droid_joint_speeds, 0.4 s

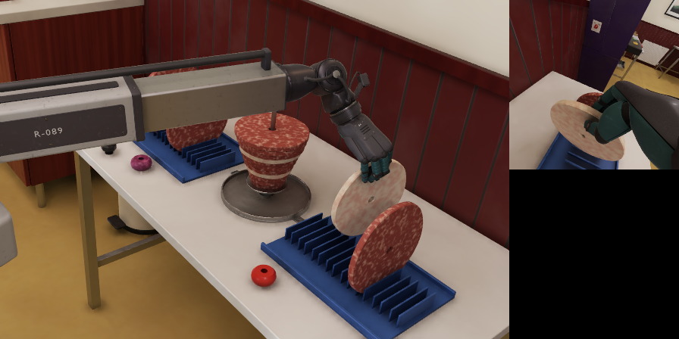R joints 38 93 257 -31 -67 87, 674 -578 249, 35 -9 -93, -36 -93 -4, 8, tips 17 36 122, 22 60 122, 3 58 124, -12 57 118, -28 56 107. Torso joints 632. Base. Camera -418 -869 886, 76 40 -52, 51 -86 7

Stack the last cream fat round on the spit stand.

[0.12, 0.27, -0.030, 0.89, -0.30, -0.04, 1.00, 0.000, 0.000, 0.000, 0.001, -0.003, -0.003, 0.000, 0.000, 0.000, 0.001, 0.003, 0.002, 0.002, -0.004, 0.000, 0.000, 0.000, 0.000, 0.000]
